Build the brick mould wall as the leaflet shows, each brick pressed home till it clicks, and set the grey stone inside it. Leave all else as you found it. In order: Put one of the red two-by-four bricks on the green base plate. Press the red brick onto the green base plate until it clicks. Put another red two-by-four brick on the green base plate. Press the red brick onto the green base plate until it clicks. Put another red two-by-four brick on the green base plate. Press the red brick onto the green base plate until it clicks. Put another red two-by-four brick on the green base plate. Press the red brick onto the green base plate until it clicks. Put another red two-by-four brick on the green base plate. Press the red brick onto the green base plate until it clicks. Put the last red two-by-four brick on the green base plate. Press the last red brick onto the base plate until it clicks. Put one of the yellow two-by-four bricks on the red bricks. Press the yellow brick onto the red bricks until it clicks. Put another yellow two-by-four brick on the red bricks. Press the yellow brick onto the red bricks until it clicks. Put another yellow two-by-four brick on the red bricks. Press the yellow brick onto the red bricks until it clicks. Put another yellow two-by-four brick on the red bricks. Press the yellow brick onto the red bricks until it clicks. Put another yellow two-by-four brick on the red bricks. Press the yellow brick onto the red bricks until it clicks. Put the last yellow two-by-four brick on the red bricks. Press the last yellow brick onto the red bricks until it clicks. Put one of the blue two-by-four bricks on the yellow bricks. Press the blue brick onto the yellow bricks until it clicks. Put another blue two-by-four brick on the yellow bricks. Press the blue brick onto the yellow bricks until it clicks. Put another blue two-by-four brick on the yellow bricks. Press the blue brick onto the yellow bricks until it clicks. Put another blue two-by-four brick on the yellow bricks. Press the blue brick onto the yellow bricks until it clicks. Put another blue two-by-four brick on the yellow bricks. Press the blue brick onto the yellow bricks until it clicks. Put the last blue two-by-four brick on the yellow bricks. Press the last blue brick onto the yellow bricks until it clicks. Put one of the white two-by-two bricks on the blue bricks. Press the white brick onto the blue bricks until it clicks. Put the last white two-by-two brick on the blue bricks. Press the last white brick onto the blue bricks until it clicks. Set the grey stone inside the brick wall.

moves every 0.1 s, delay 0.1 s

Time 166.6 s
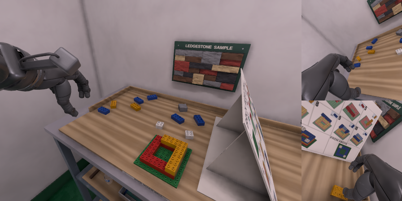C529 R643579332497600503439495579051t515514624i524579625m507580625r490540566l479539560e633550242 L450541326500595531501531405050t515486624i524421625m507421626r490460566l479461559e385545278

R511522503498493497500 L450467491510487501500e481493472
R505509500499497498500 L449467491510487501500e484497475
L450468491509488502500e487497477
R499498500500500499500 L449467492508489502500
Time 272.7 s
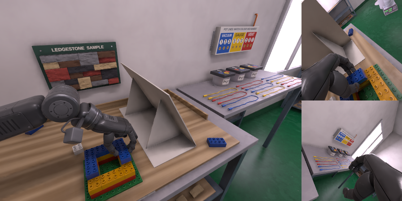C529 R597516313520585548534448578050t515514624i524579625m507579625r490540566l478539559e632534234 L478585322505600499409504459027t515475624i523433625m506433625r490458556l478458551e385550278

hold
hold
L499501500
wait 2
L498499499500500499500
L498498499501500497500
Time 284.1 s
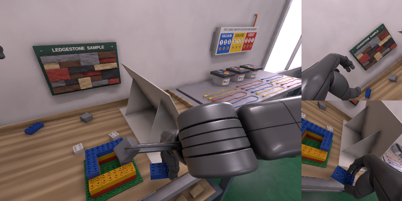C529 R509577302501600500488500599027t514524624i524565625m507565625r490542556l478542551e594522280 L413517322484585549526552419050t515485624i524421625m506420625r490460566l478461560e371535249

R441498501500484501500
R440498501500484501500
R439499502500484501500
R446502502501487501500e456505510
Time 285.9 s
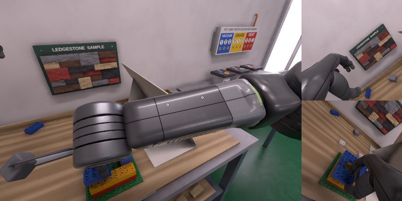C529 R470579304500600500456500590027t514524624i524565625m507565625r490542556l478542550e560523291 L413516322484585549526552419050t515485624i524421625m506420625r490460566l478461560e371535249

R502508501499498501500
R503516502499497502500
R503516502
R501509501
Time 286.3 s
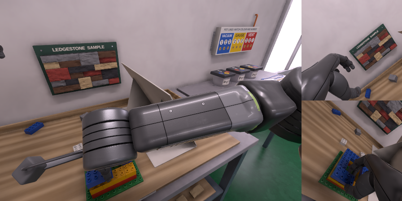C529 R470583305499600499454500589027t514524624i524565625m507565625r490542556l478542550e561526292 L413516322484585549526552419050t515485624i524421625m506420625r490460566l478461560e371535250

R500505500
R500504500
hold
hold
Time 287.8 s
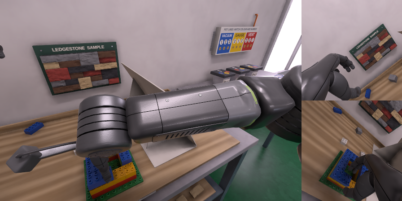C529 R470579303503600494454507589048t514514625i524577626m507577625r490541559l478541553e560525292 L413516322484585549526552419050t515485624i524421625m506420625r490460566l478461560e371535249

R501509473r500500504
R501517489r500500502l500500502
R502522498499500500500r500500502
R502524499m500502501r500500502
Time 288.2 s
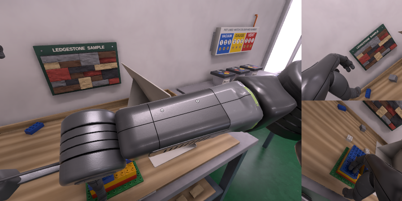C529 R470582296504600492455508589048t515514624i524577625m507576623r490540564l478540557e558524292 L413516322484585550526552419050t515485624i524421625m506420625r490460566l478461560e371535250

R502523498m500504503l500500502
R503522497t500501500i500505501m500505505
Ri501506501m500506506l501500501
Ri501507501m500507506
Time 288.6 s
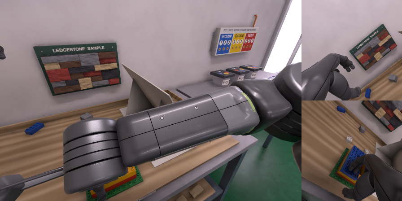C529 R469584297502600495455505589047t515514624i523575625m506576621r490540566l478540559e557525293 L413517322484585550526552419050t515485624i524421625m506420625r490460566l478461560e371536250

Rm500508507l501499501
R504509497i501508501 L497504505499498500500
R504490497i501509501m500509508 L490514512498495499500
R510478499496501498500m500509507e508488494 L481527520496491498500
R522475503499503500500i500499500m500507504 L475535524494487497500
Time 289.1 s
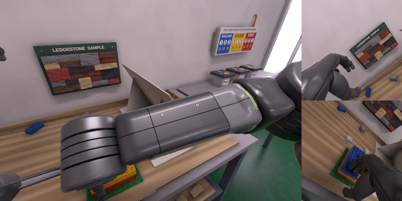C529 R470582295504600494455507589051t515514624i524582626m506579626r490540566l479539560e557524292 L411519324483586548529551419050t515485624i524421625m506420625r490460566l478461560e371536250

R538475504502505501500i500496500m500497498 L473538525492484496500
R551474505504507502500m500494496 L472540526492482496500
R557471507505509503500 L473539526492481495500
R559471507507510502500i500499500e554490477 L472539526492480494500e505502513
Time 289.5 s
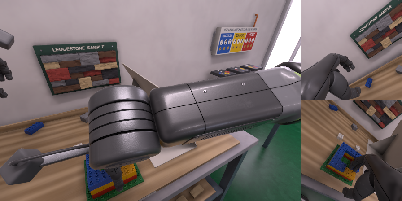C529 R483572297502600495461505592052t515515624i524581626m506582627r490540566l479539560e571519288 L400535333479591535548541422050t515485624i524421625m506420625r490460566l478461560e371540252

R558471507508511502500e552491473 L471538525492480493500
R557471506508511502500e550495471 L471538525493480493500
R557471506508512502500e547499470 L471538525493480492500
R558472506509513501500e544501468 L471539526494480492500
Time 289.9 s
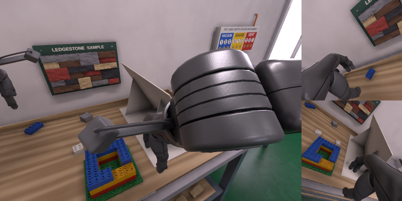C529 R506561300498600506475494597050t515515624i524580626m506580625r490540566l479539560e593517277 L388551343481596518571526435050t515485624i524421625m506420625r490460566l478461560e373541258

R557473507509513501500e539503467 L471539525495480492500
R556473506509513501500 L471540525495481492500
R556472506510513500500 L470541526496482491500
R556472506510513499500 L469543526497483491500
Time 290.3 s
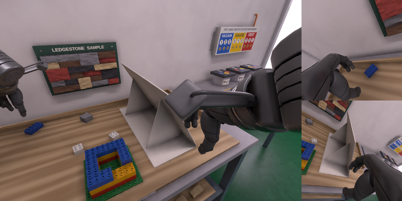C529 R528550304498598519493481598050t515515624i524580626m506580625r490540566l479539560e610518264 L376568354489599505589512456050t515485624i524421625m506420625r490460566l478461560e378543267

R555473506510513499500 L474539522498486493500
R556473506509513499500 L481532515499489495500
R557472506509513499500e522513471 L490521509
R557472506509512498500e519513473 L496509503501497499500
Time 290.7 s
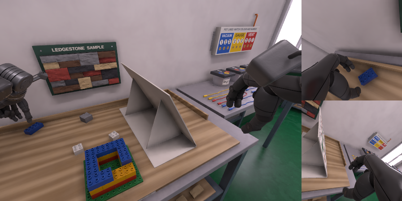C529 R551539307503595532510468594050t515515624i524580626m506580625r490540566l479539560e621524251 L365584362499600499597500475050t515485624i524421625m506420625r490460566l478461560e385548277

R557472506509512498500e517514475
R557472507509512498500e514515479 L501498499
R556473507508511498500e512515482
R557472508507510497500e510513484
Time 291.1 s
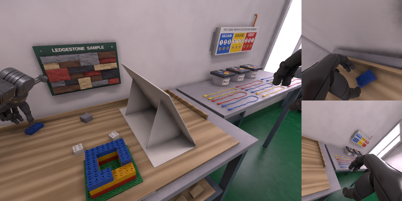C529 R574527310511590542524457587050t515515624i524580626m506580625r490540566l479539560e628529241 L364587364500600500597500477050t515485624i524421625m506420625r490460566l478461560e385549279

R550475506506508497500e507510487
R541480505505506498500e505508490
R526487503503504499500
R512493501
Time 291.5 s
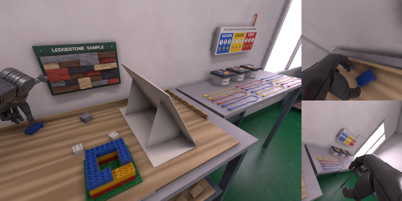C529 R594517313519586547532449580050t515515624i524580626m506580625r490540566l479539560e632534235 L364587364500600500597500477050t515485624i524421625m506420625r490460566l478461560e385549279

hold
hold
hold
hold
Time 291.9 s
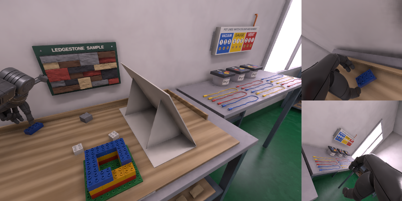C529 R598516314520585548534448579050t515515624i524580626m506580625r490540566l479539560e632534235 L364587364500600500597500477050t515485624i524421625m506420625r490460566l478461560e385549279

hold
R499499499 L500498499
hold
R499499499
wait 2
L500511499t500498500i500503500m500503500
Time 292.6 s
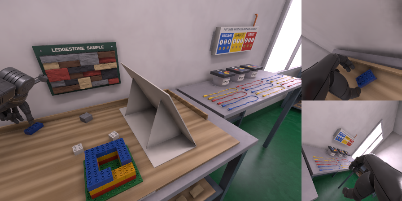C529 R597516314520585548534448579050t515515624i524580626m506580625r490540566l479539560e632534235 L364587364500600500597500477050t515485624i524421625m506420625r490460566l478461560e385549279

L500523498t500496500i500505500m500505500
L500528498t500496500i500505500m500505500
L501522499t500496500i500505500m500505500
L500513499t500496500i500505500m500505500e499502499
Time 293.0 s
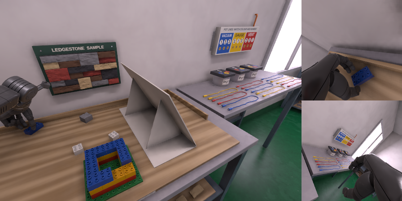C529 R597516314520585548534448579050t515515624i524580626m506580625r490540566l479539560e632534235 L364595363500600500597500477041t515482624i524426625m506425625r490460566l478461560e384552278

L500505499t500496500i500505500m500505500
Lt500496500i500505500m500505500
L501499499500501501500t500496500i500505500m500505500
Lt500496500i500505500m500505500
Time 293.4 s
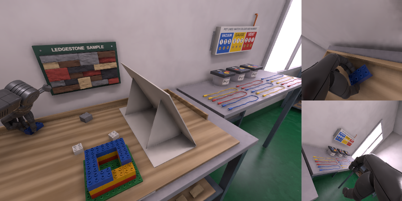C529 R597516314520585548534448579050t515515624i524580626m506580625r490540566l479539560e632534235 L364598363500600500597500477031t515478624i524432625m506431625r490460566l478461560e384553278

L500497499500500500500t500501500i499500500m500505500
L500483499t500496499i499501499m500501499r500500499
L503468497500500500500t500489498i499504499m500503498r500500497l501499498
L519460489500503500500t501482496i500507498m500505497
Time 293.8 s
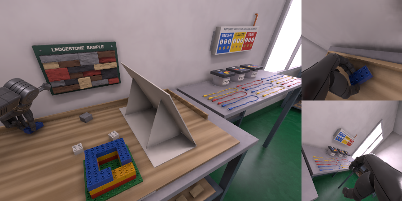C529 R597516314520585548534448579050t515515624i524580626m506580625r490540566l479539560e632534235 L364594363500600500597500477029t515478624i523433625m506434625r490460566l478461560e384552278

L538464480500506500500t501484496r500500497l501499497
L551476473500509500500i499509498m500508497r500500497
L559487470500511500500l501500498e488496484
L561494469499513500500r500500497l500500498e491496487
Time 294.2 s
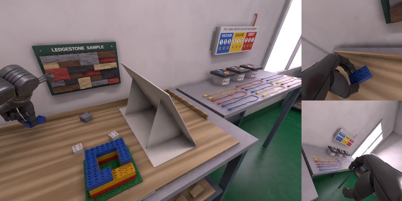C529 R597516314520585548534448579050t515515624i524580626m506580625r490540566l479539560e632534235 L380582355500600501595501468027t515475624i524434625m507433625r490460562l479460556e381548273

L562496469499514500500l500500498e495496492
L561495469499514499500
L562496469499515499500i499508498m499507498r500499497l500499498
L561497469499516499500
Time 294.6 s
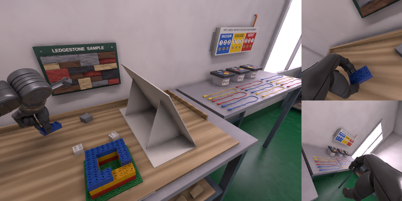C529 R597516314520585548534448579050t515515624i524580626m506580625r490540566l479539560e632534235 L404581344499600501587501451027t515476624i523434625m507434625r490460560l479460554e378547270

L561496469500516499500e507488506
L561496469500516499500r500499498l500499498e509480507
L561495469499516499500e514470507
L561496469499516500500e519468511
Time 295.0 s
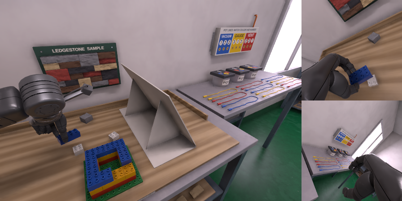C529 R597517314520585548534448579050t515515624i524580626m506580625r490540566l479539560e632534235 L428579332499600501574501433027t515476624i523434625m506434625r490458557l478459552e380543271

L561496469499515500500r500499499e525465513
L561497468499515499500e530470516
L562496468499514499500e535465515
L561496469499513499500e541468517
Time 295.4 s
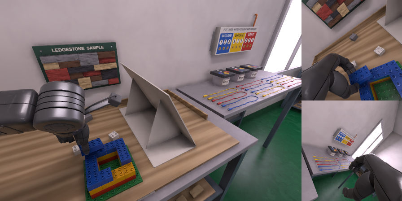C529 R597516314520586548534448579050t515515624i524580626m506580625r490540566l479539560e631534235 L452578319499600501558501419027t515476624i523434625m506434625r490457556l478458551e389530276

L558497470499511500500e544474519
L547503475500509499500e539486518
L532507482500506499500
R498499499 L516506491
